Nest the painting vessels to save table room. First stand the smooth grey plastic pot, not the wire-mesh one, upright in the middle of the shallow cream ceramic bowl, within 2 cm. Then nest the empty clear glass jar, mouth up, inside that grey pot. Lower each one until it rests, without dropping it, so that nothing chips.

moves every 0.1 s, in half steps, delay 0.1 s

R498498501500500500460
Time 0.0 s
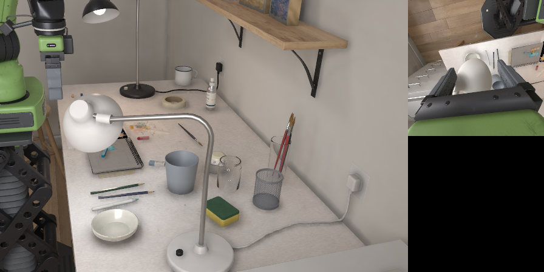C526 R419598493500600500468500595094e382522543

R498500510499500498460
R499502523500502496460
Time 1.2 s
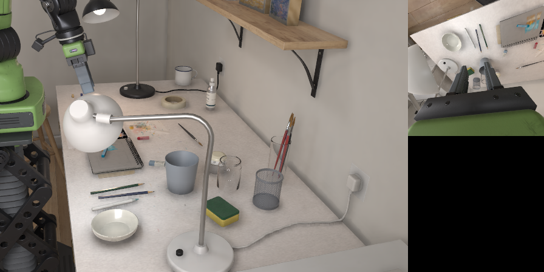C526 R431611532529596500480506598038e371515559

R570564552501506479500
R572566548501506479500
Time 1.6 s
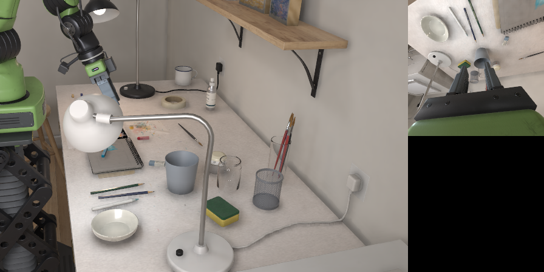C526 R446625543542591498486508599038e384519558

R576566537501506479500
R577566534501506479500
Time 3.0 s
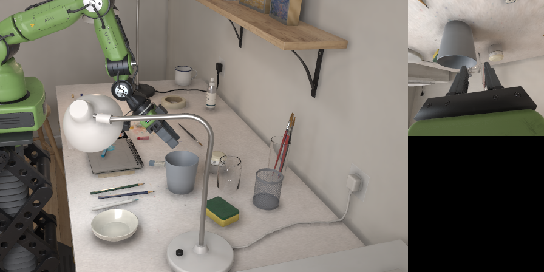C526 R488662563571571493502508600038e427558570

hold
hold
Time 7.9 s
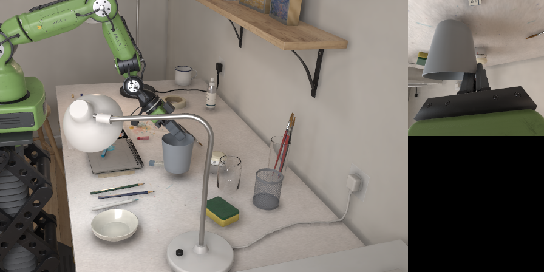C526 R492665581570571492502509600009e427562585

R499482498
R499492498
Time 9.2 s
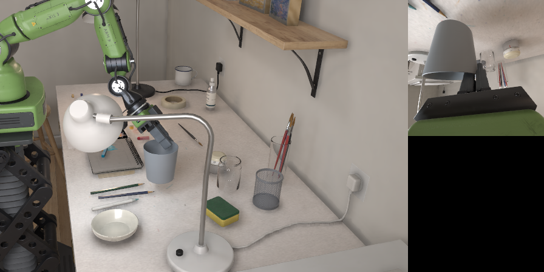C526 R482661552567571476525509596009e427557574

R457502387500526500500e501502441
R457500387500528500500e499504442
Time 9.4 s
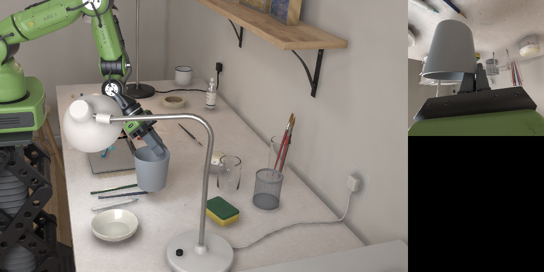C526 R477661540564571470535509593009e427557569

R457500387498528501500e497504447
R456500390498526501500e495506444
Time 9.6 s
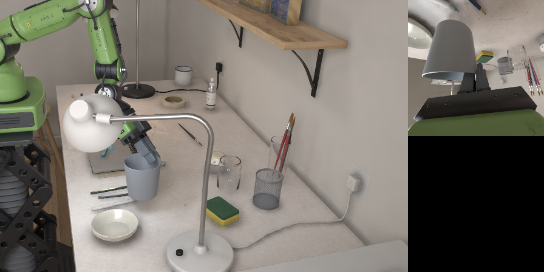C526 R473662528561571463544508589009e427558562

R457500392500526500500e493506443
R461500403500524500500
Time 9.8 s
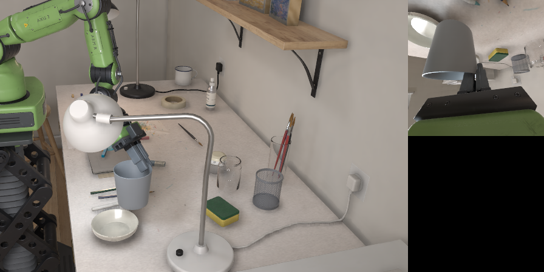C526 R469662517557571457552509585009e426558556

R466500418500520500500
R477498442500514500500
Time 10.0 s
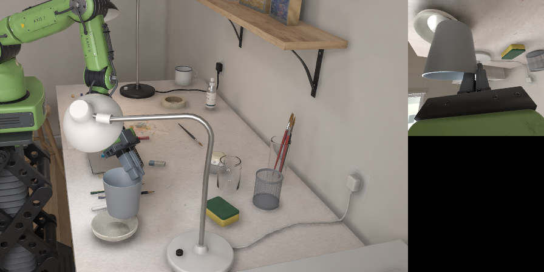C526 R464662506553571453560509580009e425559551

R482498462500510500500
R491498482
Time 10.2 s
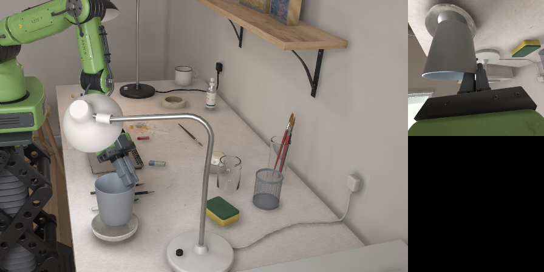C526 R462663499550571450564509576009e424559547

hold
R498496501
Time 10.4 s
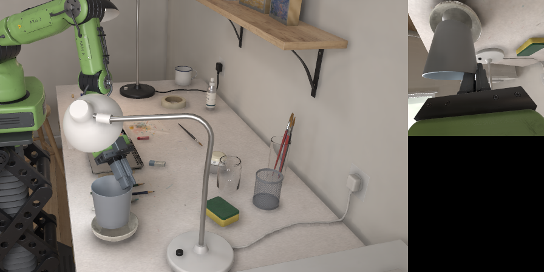C526 R461663497549571449566509575009e424560546

hold
hold
hold
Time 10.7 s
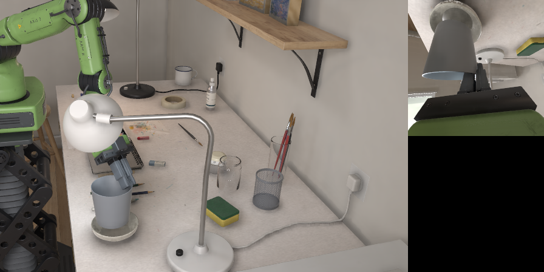C526 R461663497549571449566509575009e424560546

hold
hold
R499496503
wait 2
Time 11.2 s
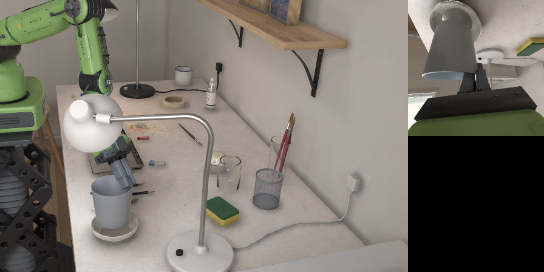C526 R461663497549571449566509575009e424559546

R497498499
R497506499
R497518499
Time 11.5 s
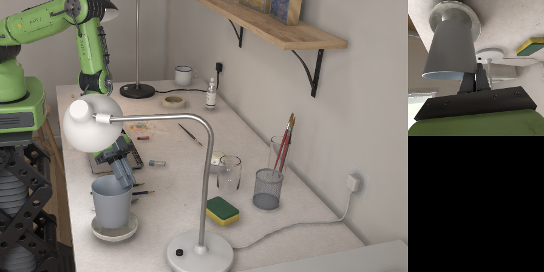C526 R461663497549571449566509575009e424559546

R498528501
R498534501
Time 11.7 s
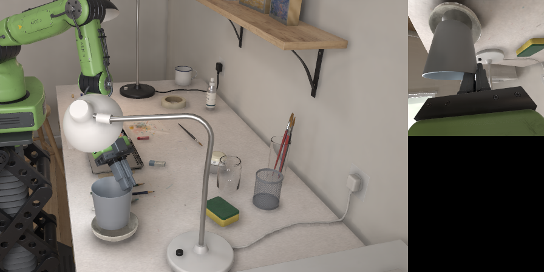C526 R461664497549571449566509575009e425561546

R498530501
R497518499
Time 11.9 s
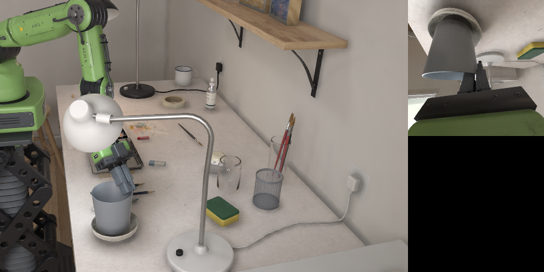C526 R461668497549571449566509575009e426565546

R497510499
R497508499
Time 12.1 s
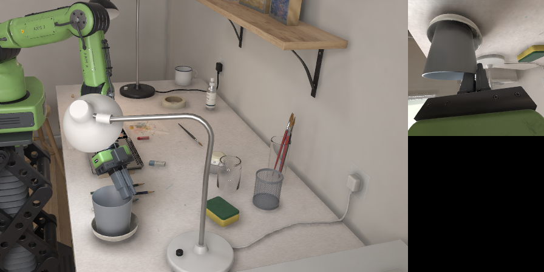C526 R461671497549571449566509575009e427567545

R496508500
hold
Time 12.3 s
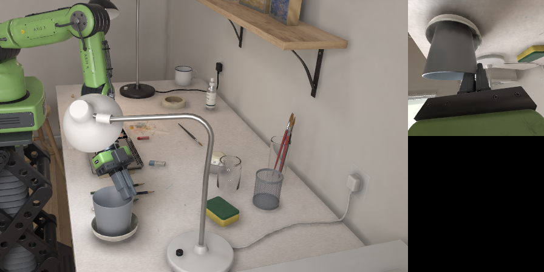C526 R461671498549570449566509575009e427568546

hold
hold
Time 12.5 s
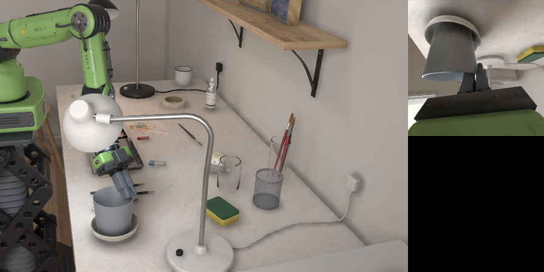C526 R461672498549570449566509575009e428568546

R497498499500500500500
hold
hold
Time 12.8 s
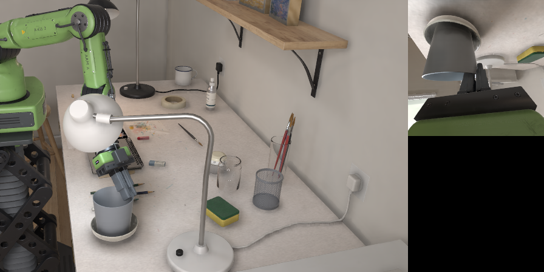C526 R461672498549570449566509575009e428568546

hold
R497498499500500500517
hold
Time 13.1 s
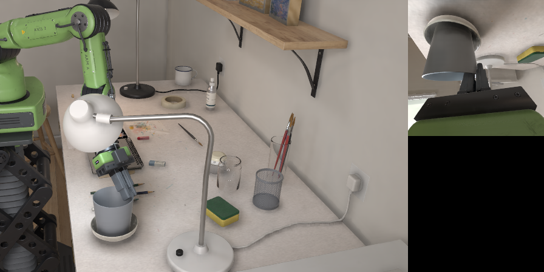C526 R461672498549570449566509575009e428568546

hold
hold
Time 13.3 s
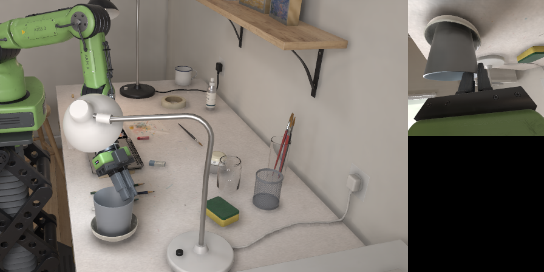C526 R461672498549570449566509575020e428568546

hold
hold
R498494501
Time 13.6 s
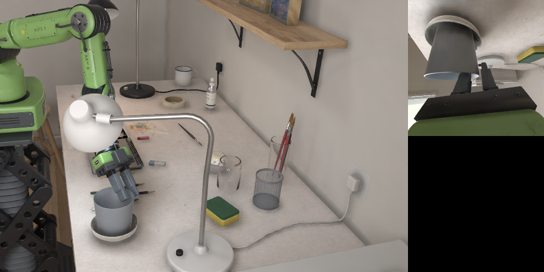C526 R461672497549570449566509575026e428568546

R493484504
R487470509500500500540
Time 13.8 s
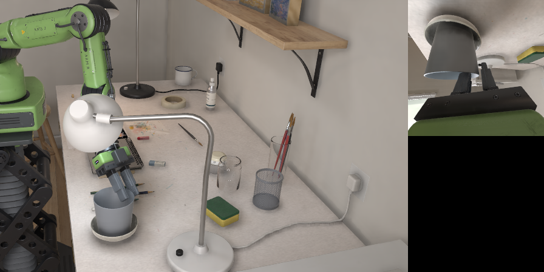C526 R461671498549570449566509575026e427568546

R490450519502500499540
R504438534502498499540
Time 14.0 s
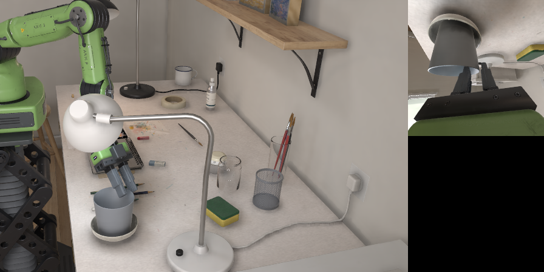C526 R460668499549571449566509575026e427565546

R535454554502492499540
R567476569501488497540
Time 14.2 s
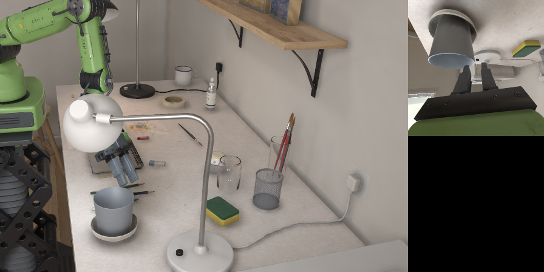C526 R461661503550571450565508576030e425559549

R584490575503488496540
R588494574503486496536
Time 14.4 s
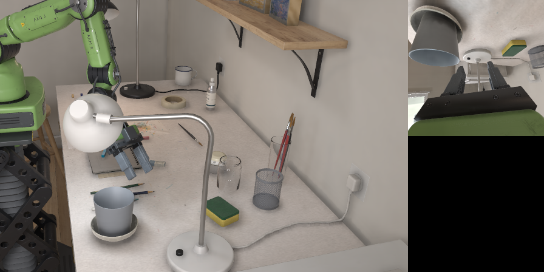C526 R469660511553570453561507579059e425557554

R585496573501486497500
R585498573501486497500
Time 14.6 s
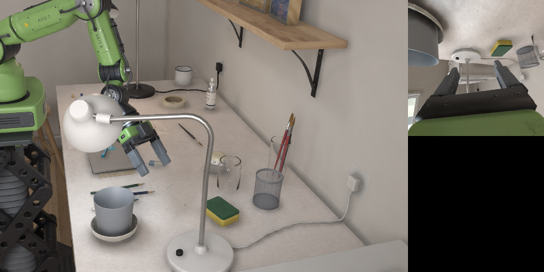C526 R479660518556570456557506582087e426558559

R586496575503488496500
R586496575503486496500
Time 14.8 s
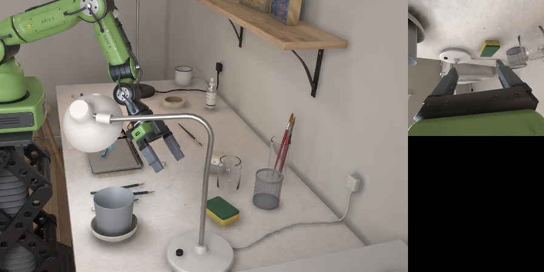C526 R488660526558570459553505585087e428560563

R585496573503486496500
R584496571503486496500
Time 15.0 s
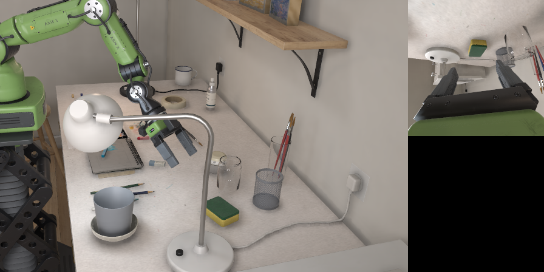C526 R498660534561570463549504587087e429563566

R585496573503486496500
R583496572503486496500
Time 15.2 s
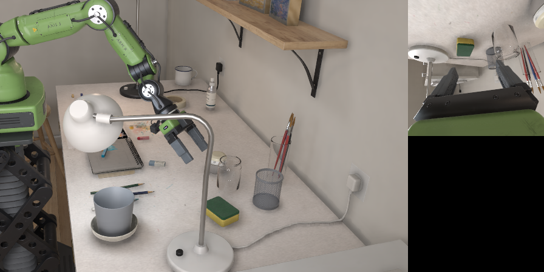C526 R507660541563570466545503589087e431566569

R574496563503488496500
R558496551503490496500
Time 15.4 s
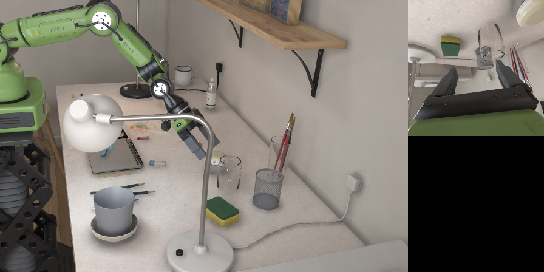C526 R516659549566569470540501591087e432571572

R541496535501494497500
R525496521501496497500
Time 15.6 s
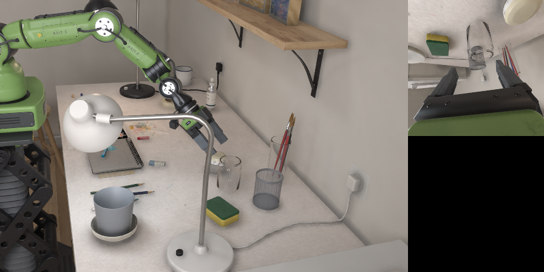C526 R522659554567569472538500593087e433576574

R512496510
hold
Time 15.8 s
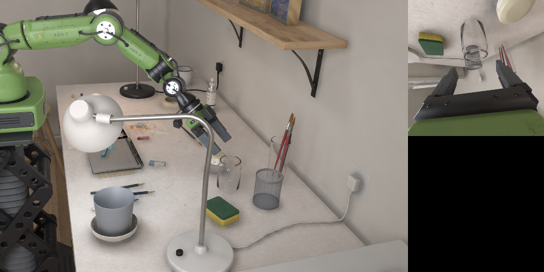C526 R524659556568568473537500593087e433578575

hold
hold
hold
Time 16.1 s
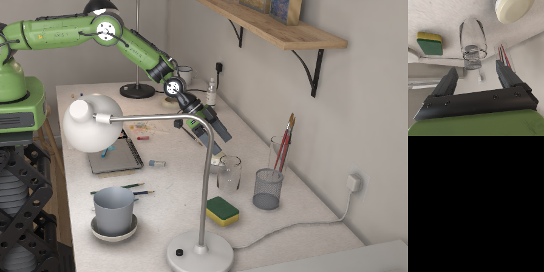C526 R524659556568568473537500593087e434579575

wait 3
R506506495
R516516492
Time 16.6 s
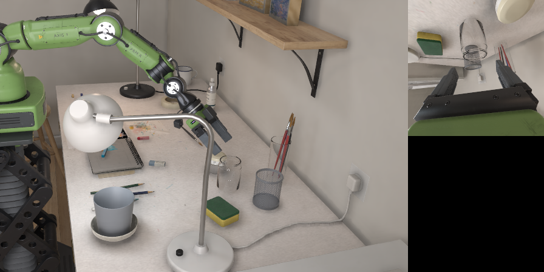C526 R524659556568568473537500593087e434579575

R523526488
R526530489
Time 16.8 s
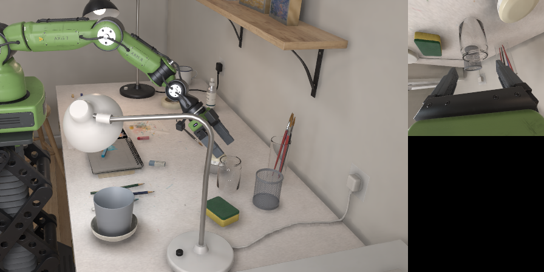C526 R527662555568568473537500593087e434582575

R522528491
R515524494
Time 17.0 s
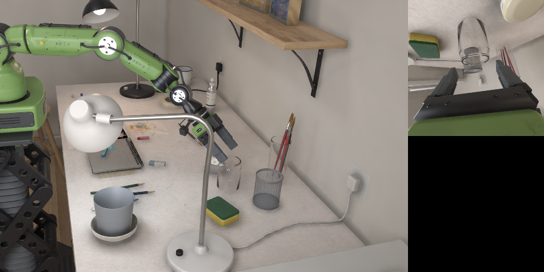C526 R530665554568569473537500593087e435589574

R511522494
R506518495
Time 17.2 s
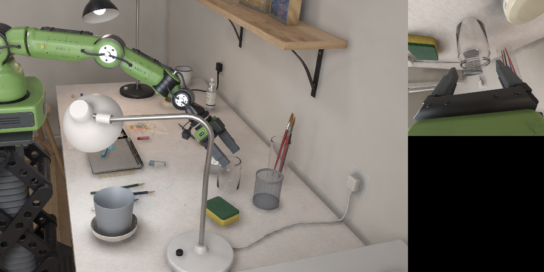C526 R531668553568568473537500593087e435595573

R503510496
hold
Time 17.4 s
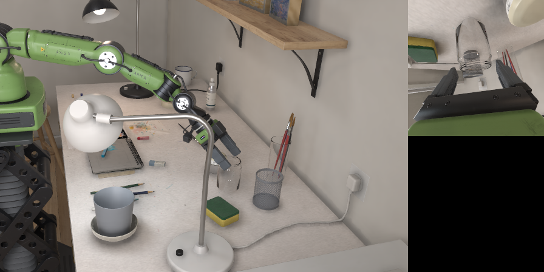C526 R532670553568568473537500593087e435599572

hold
R497496499500500500493
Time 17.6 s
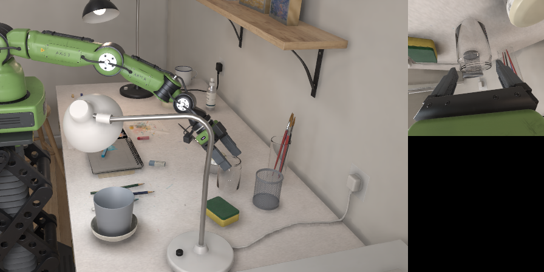C526 R532670552568568473537500593087e435600572

hold
hold
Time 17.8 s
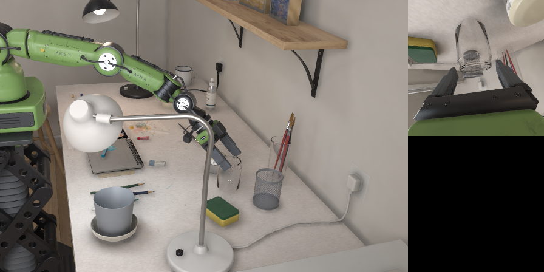C526 R532670552568568473537500593087e435600572

hold
R497498499500500500493
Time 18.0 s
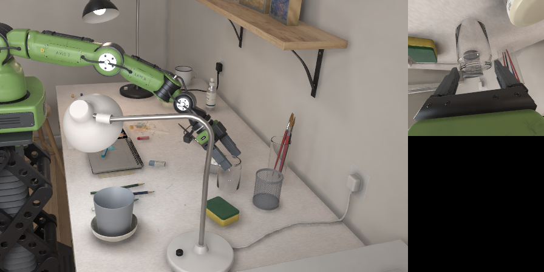C526 R532670552568568473537500593080e435600572

hold
R497496499499500498493
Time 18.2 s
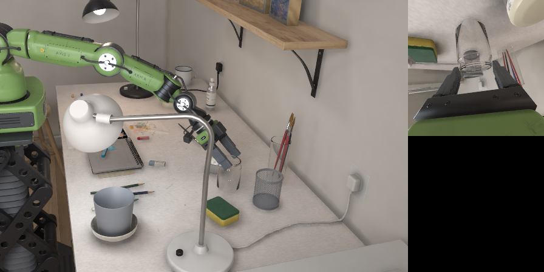C526 R532670552568569473537500593073e435601572

hold
R497496499500500500493
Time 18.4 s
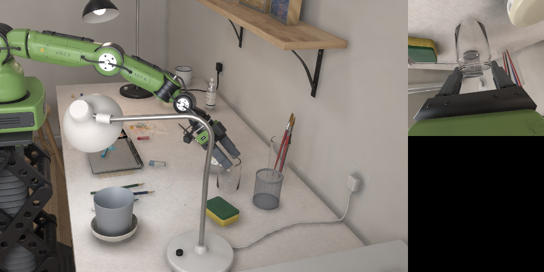C526 R532670552568568473537500593066e435601572

hold
R496496500500500500493
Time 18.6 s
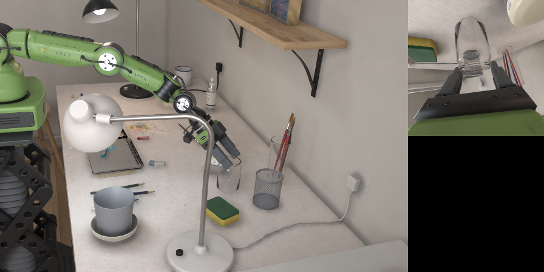C526 R533670552568568473537500593066e435600572

R496484500500500500504
R497470499
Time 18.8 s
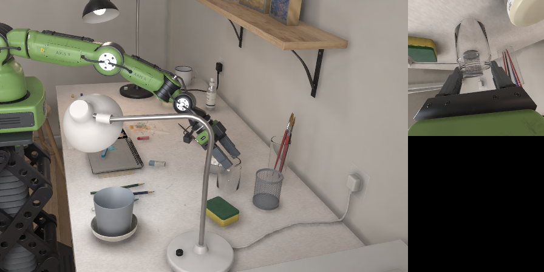C526 R532670552568568473537500593066e435600572

R500450500
R497442499
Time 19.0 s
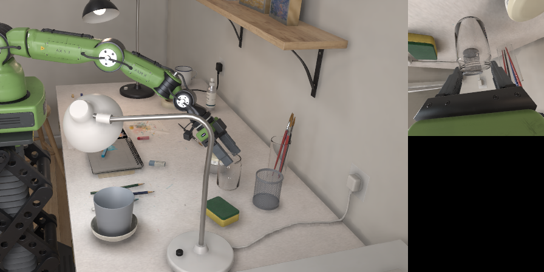C526 R532667552568568473537500593066e435597573

R496448500
R496464500
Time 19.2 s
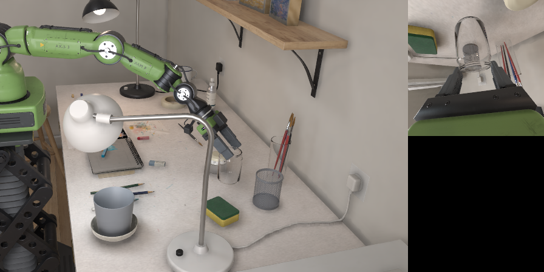C526 R532661552568568473537500593066e435592573

R498482501
hold
